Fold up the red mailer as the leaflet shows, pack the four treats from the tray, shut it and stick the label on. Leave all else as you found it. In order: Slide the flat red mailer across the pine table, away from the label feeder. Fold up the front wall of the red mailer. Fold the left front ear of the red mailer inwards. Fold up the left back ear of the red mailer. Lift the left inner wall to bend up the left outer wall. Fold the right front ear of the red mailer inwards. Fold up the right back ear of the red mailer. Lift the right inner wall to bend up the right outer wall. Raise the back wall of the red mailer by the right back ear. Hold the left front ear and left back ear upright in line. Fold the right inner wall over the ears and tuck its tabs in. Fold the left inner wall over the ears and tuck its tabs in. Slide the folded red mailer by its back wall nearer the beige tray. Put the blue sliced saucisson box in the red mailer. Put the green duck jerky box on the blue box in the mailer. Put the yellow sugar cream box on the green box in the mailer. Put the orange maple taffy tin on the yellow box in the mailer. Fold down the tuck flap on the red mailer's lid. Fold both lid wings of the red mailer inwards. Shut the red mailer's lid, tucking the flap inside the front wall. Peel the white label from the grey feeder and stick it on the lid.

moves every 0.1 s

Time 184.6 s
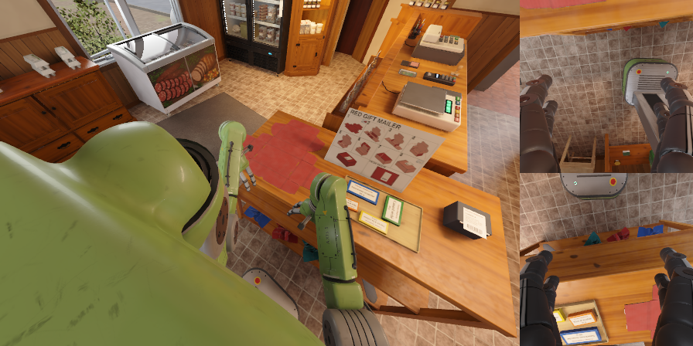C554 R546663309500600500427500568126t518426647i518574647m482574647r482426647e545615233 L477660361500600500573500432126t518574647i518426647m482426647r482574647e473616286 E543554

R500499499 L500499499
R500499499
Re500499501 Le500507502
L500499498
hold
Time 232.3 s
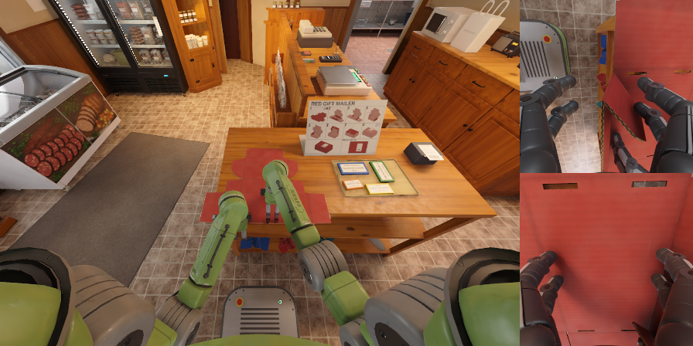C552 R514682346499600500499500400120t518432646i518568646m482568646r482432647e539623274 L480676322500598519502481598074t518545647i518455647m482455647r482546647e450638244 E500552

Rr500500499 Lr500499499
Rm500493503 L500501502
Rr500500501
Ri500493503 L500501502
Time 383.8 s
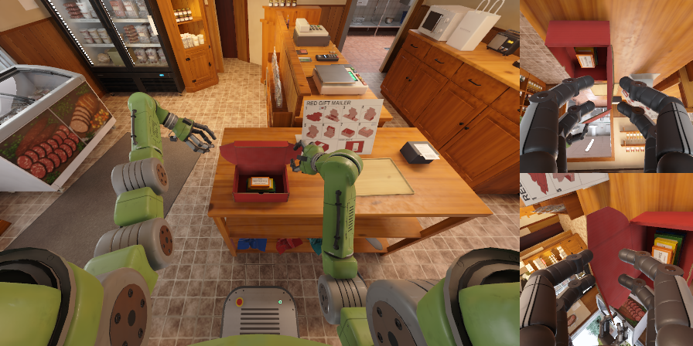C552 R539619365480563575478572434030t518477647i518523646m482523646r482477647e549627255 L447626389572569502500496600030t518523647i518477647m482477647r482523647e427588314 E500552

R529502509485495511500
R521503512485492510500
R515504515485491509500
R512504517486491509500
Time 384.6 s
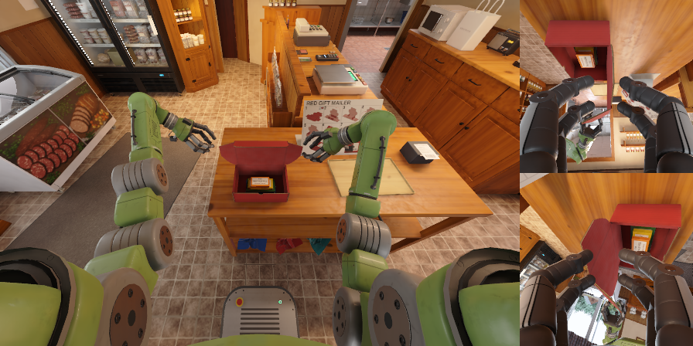C552 R550623377446576536483532407030t518477647i518523646m482523646r482477647e562607285 L447626389572570502500496600030t518523647i518477647m482477647r482523647e427588314 E500552

R508507518486491509500 L504503500499500500500
R508507519486491509500 L507507503
R507507519486491509500 L509509504499500500500
R505507519487491508500 L509509504498500500500
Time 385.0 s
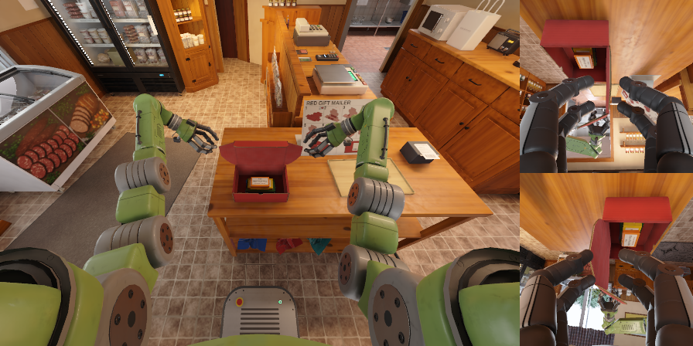C552 R552627385433573511494510401030t518477647i518523646m482523646r482477647e569594302 L450629391572569501500498600030t518523647i518477647m482477647r482523647e427589315 E500552

R499511519490493506500 L509508504
R493515521493496504500 L508507503499499500500
R491514516496498503500 L506506501
R495507507e500497514
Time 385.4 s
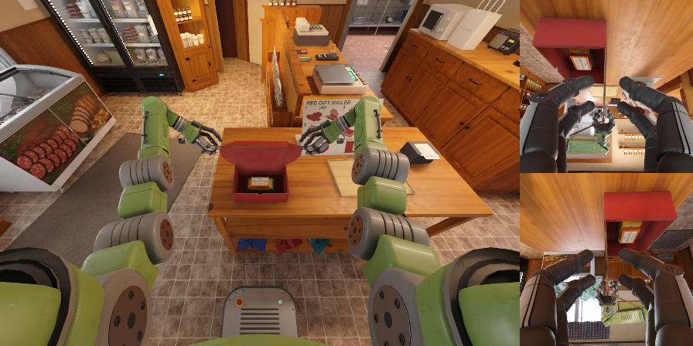C552 R550632392427568499500499400030t518477647i518523646m482523646r482477647e573583317 L453632392572570500500500600030t518523647i518477647m482477647r482523647e429589317 E500552

Re499504503 L501499497500500500500
hold
hold
hold
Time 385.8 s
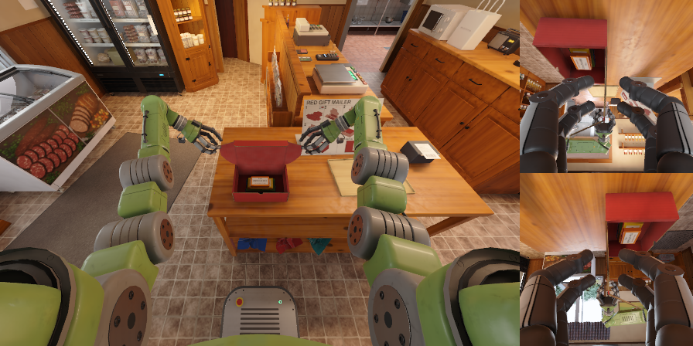C552 R550631392428569500500500400030t518477647i518523646m482523646r482477647e573583318 L453631392572570500500500600030t518523647i518477647m482477647r482523647e429589317 E500552

R499499498
R498499497 L499500499
hold
hold
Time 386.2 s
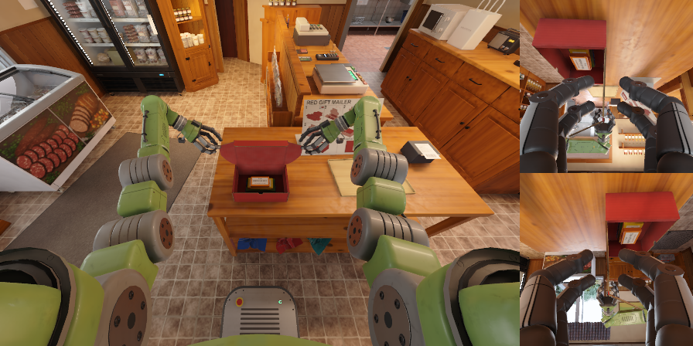C552 R550631392428569500499500400030t518477647i518523646m482523646r482477647e573584317 L453632393572570500500500600030t518523647i518477647m482477647r482523647e429588317 E500552

hold
hold
R488509496500500499500t500503500i500498500m500498500r500503500 L511508496500501500500t500496500i500503500m500503500r500497500e506502499
R477519496t500506500i500495500m500496500r500505500e487523497 L521517495t500494500i500505500m500505500r500495500e506501501
R476521496m500496500r500505500 L523520496t500494500r500495500
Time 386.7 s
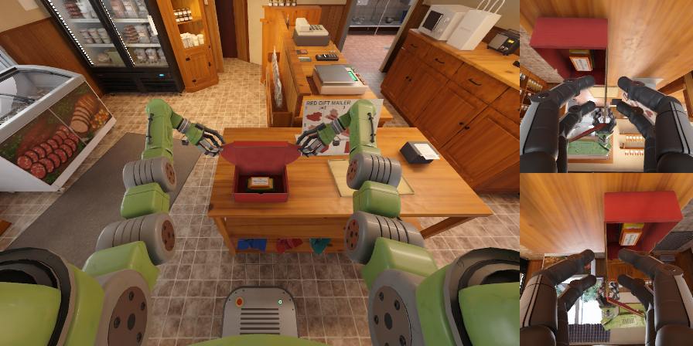C552 R547635392428570500500500400028t518478647i518522646m482522646r482478647e570589316 L455635392572570500501500600027t518521647i518478647m482478647r482522647e431590317 E500552

R483515497t500506500i500495500m500496500r500505500 L517515497501500500500t500494500i500505500m500505500r500495500
R490508498501500500500t500506500i500495500m500496500r500505500 L510509498t500494500i500505500m500505500r500495500
R494504498t500506500i500495500m500496500r500505500 L505504498t500494500i500505500m500505500r500495500
Rt500506500i500495500m500496500r500505500 Lt500494500i500505500m500505500r500495500
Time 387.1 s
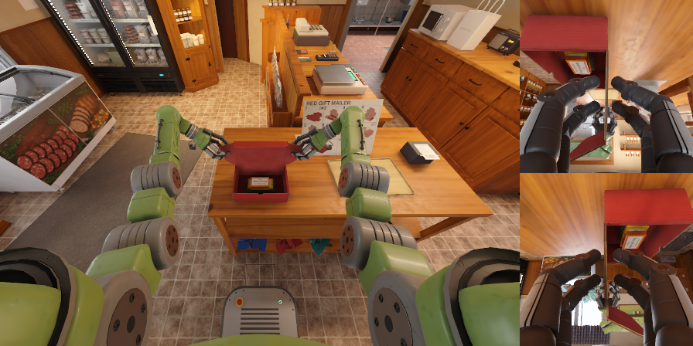C552 R541641391428570501500501400012t518487647i518515647m482517646r482485647e567594315 L462641392572569500501499600011t518512647i518485647m482485647r482515647e433593316 E500552

Rt500506500i500495500m500496500r500505500 L501499497t500494500i500505500m500505500r500495500
Rt500506500i500495500m500496500r500505500 Lt500494500i500505500m500505500r500495500
Rt500505500i500495500m500496500r500505500 Li500505500m500505500r500495500
Rt500501499i500495500m500496500r500505500 Lt500500499i500505500m500505500r500495500
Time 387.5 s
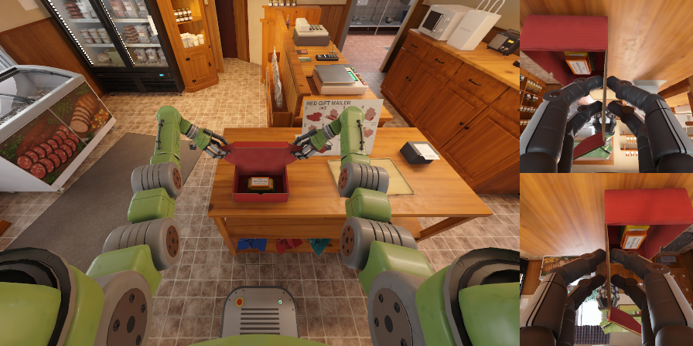C552 R541641391428570501500501400001t518493647i518510647m482512646r482491647e567594315 L462641392572569500501499600001t518506647i518490647m482490647r482509647e434594316 E500552

R499499497500501500500t500500499i500500499m500496500r500505500 L501499497500499500500t500497499i500502499m500502499r500499499
R499499495500508500500i500500499m500496500 L501499495500492500500t500491496i500509496m500509496r500492496e502522487
R499499492500515500500m500495500r500501499 L501499492500485500500t500484493i500517491m500517491r500484491e504538477
R499499488500519500500t500504498i500494498m500495498r500506497 L501499488500481499500t500482491i500522488m500523488r500479489
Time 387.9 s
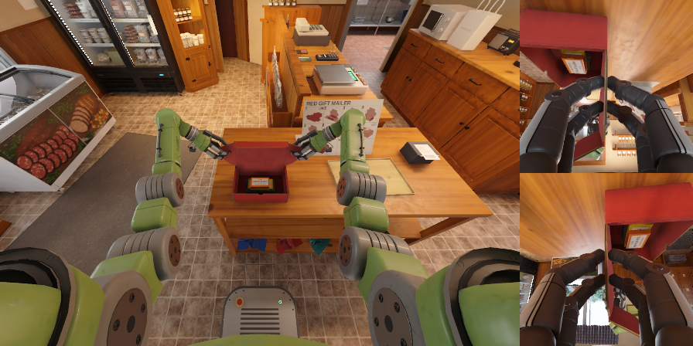C552 R540642391429570506492501400002t518492647i518510646m482510647r482493647e566600309 L462642391572570505494499600000t518506647i518491647m482491647r482506646e434602310 E500552

R498499487500520501500t500510495i500486494m500487493r500515492 L502499487500480499500r500481490
R497499489500520501500t500516492i500479490m500480489r500523488 L503499489499480499500t500483491r500482491
R496499491500519501500t500517492i500480490m500478488r500522488 L504499491499481499500
R495499492500519500500 L504499492500481499500
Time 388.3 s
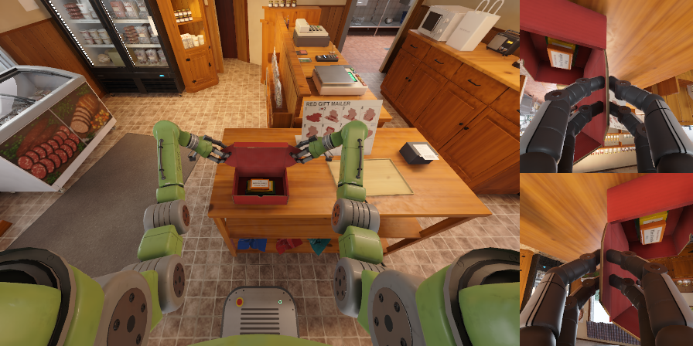C552 R540642388433570526465501406000t518493646i518506645m482509646r482495646e563613296 L462642388568570525466500594000t518505647i518492646m482491646r482505645e438615298 E500552

R494500492499519501500 L505500492500481500500
R493499492500519501500 L506499492500481500500
R493499491500519501500 L507499491500480499500
R492500491502520501500 L507500491502480498500
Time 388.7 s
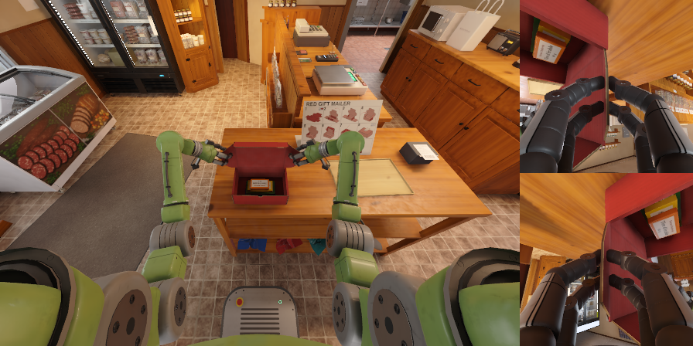C552 R539642385444570544438500421000t518493647i518506645m482508646r482495646e558620284 L464642385557570544439499579000t518505647i518492646m482492646r482505646e442623286 E500552

R491501490504520501500 L508501490503480498500
R491501489505519501500 L509502489504481499500
R491502490505519502500 L509502490505481499500
R490502491505519502500 L509502491505481498500
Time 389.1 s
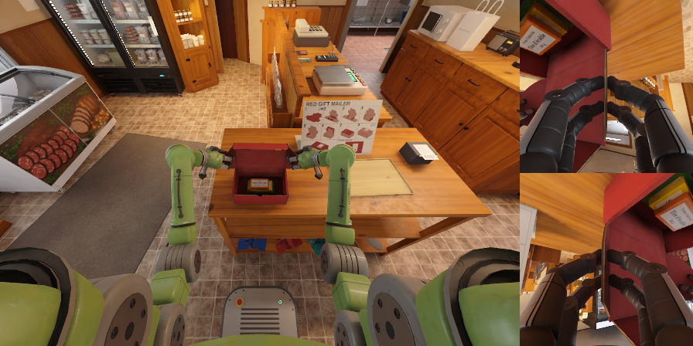C552 R536643382458567562419503442000t518493646i518506645m482508646r482495646e553627271 L466642382542566562419496559000t518505647i518492646m482492646r482506646e447630273 E500552

R490503491506519502500 L510503491506481498500
R490504491507519502500 L510504491506481497500
R490505490508519503500 L510505490507481497500
R490506490509518504500 L509506490509482497500
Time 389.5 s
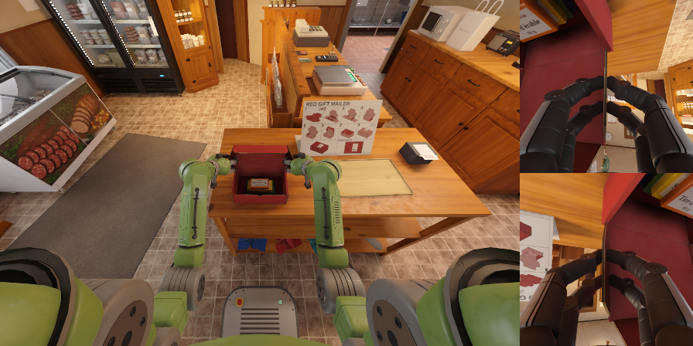C552 R534644379476560577406505467000t518493646i518506645m482508646r482495646e549632258 L469643379525560576406496535000t518505647i518492646m482492646r482506646e451635260 E500552

R490507490510517504500 L509507491510482497500
R490508491510517504500 L509507491510483496500
R491508491511516504500 L509508491510484496500
R492510491512514504500 L508510491512486495500
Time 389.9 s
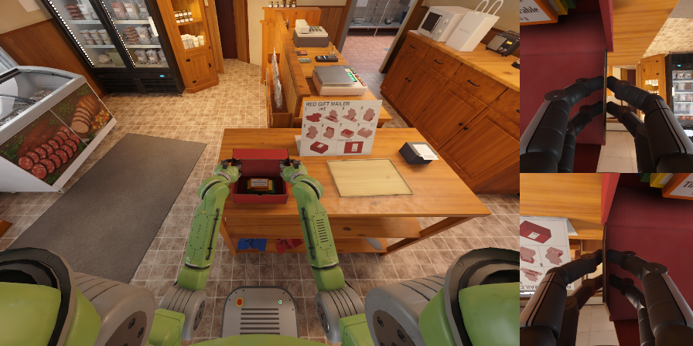C552 R531646376494548588400503491000t518493646i518506645m482508646r482495646e548635248 L471645376508548588401497510000t518505647i518492646m482492646r482506646e451639249 E500552

R493512490514512504500 L506512491514488495500
R494514490517509504500 L504514490516491496500
R495515490518505503500 L504515490517494498500
R497515491517502501500 L503515491517497499500
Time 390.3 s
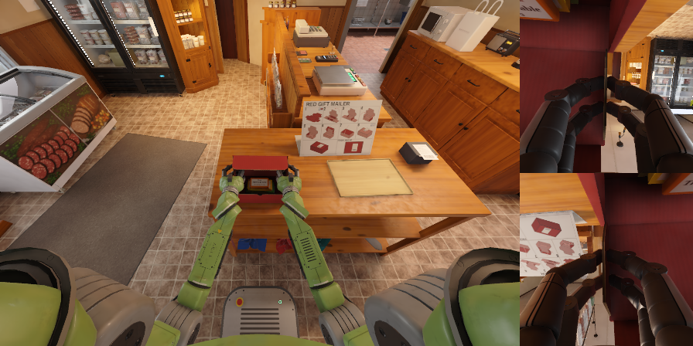C552 R530649372504528596400498505000t518493646i518506645m482508646r482495646e551640239 L472649372497528596400502496000t518505647i518492646m482492646r482505646e449642240 E500552

R498515492516501500500 L501514493516499500500
R499515493516499500500 L500514494516501501500
R499515494515498499500 L500513494515502501500
R499510496509498499500 L501509496
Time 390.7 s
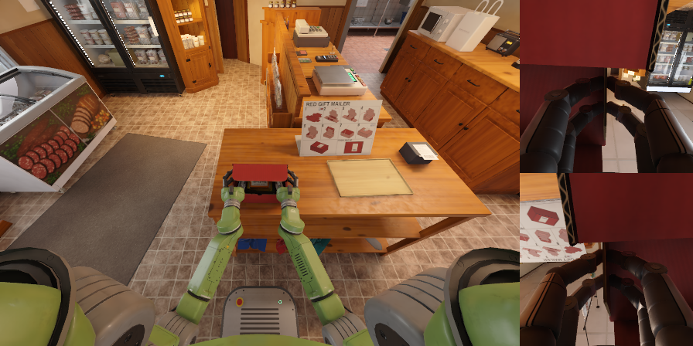C552 R530654369504507600400497504000t518493646i518506645m482508646r482495646e553645234 L473654369498506600400502497000t518505647i518492646m482492646r482506646e447646235 E500552

R498505499 L501503499504501500500
L501500500
hold
hold
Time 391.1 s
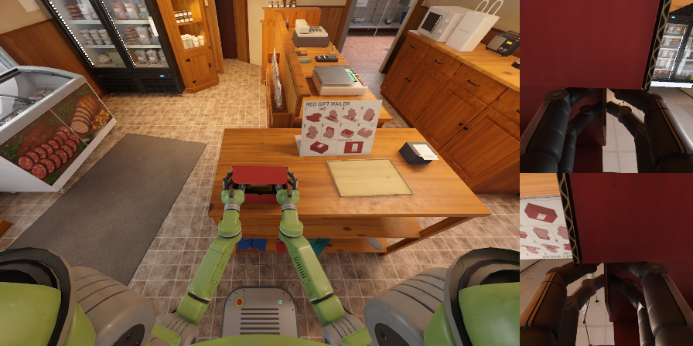C552 R529655368503504600400497503000t518493646i518507646m482508646r482494647e553645233 L473655369499503600400503498000t518505647i518492646m482493646r482506646e447646234 E500552

Rt500512494i500485493m500484492r500516492
Rt500504498i500495498m500494498r500506498
Rt500499500i500501500m500501500r500499500
Rt500499500i500501500m500501500
Rt500499500i500502500m500502500r500499500
Rt500498500i500502500m500502500r500499500
Rt500495499i500506500m500506500r500493499
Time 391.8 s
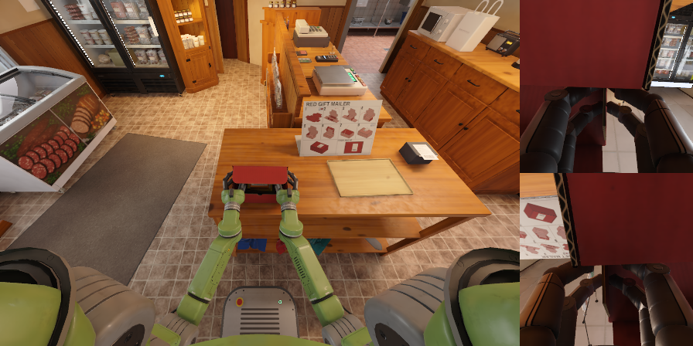C552 R529655368503504600400497503003t518490647i518509646m482511646r482492647e553645233 L473655369499503600400503498000t518505647i518492646m482493646r482506646e447646234 E500552

Rt500488499i500512501m500511500r500486499
Rt500483499i500516501m500516500r500481499
Rt500483500i500519500m500518500r500481500
Rt500484500i500519500m500519500r500482500
